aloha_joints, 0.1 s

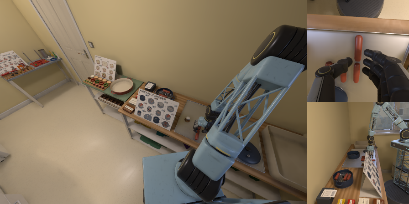R joints 48 35 8 136 -26 10 -71, 389 -281 83, 0 1 -100, 57 82 1, 30, tips 0 -28 176, 30 25 178, 0 26 178, -30 25 178. Torso joints 603. Base. Camera 19 193 933, 66 -9 -74, -13 -99 0
[0.840, 0.613, 0.144, 2.378, -0.452, 0.179, -1.235, 0.20, 0.000, -0.028, 0.176, 0.030, 0.025, 0.178, 0.000, 0.026, 0.178, -0.030, 0.025, 0.178, 0.603, 0.000, 0.000, 0.000]

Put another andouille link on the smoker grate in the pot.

[0.817, 0.639, 0.122, 2.372, -0.458, 0.158, -1.225, 0.23, 0.000, -0.032, 0.176, 0.030, 0.029, 0.178, 0.000, 0.030, 0.178, -0.030, 0.029, 0.177, 0.603, 0.000, 0.000, 0.000]
